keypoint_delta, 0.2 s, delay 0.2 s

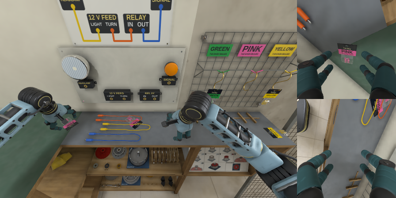R 124 427 339, -10 93 36, -30 -37 88, 66, tips 19 -41 131, 19 41 131, -19 41 131, -19 -41 131. L -435 449 409, -15 92 37, -58 22 -78, 66, tips 19 41 131, 19 -41 131, -19 -41 131, -19 41 131. Base. Head 0 37. Camera 516, 0 61 80, 100 0 0

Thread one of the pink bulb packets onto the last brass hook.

R500500500502502496499498504t500501500i500500500m500500500r500500500 L491507523516505472509518468t500500499i500500499m500500499r500500499 B500500500
